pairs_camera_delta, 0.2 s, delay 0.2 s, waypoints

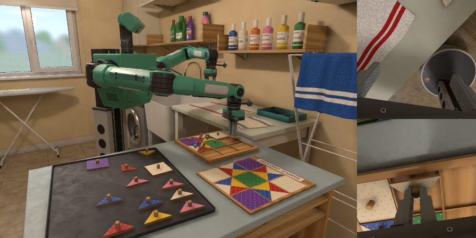R 269 68 1199, 0 97 25, 50 22 -84, 11. L 215 -216 1612, 1 96 26, -50 23 -84, 110. Base. Camera 439, -1 -96 -26

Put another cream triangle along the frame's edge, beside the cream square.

R: position x=+1 y=+16 z=+4 grip=-11 | L: position x=+0 y=+0 z=-1 rotation rx=+0.0 ry=+0.0 rz=-0.1 | base forward=+0 left=+0 turn_left=+0.0
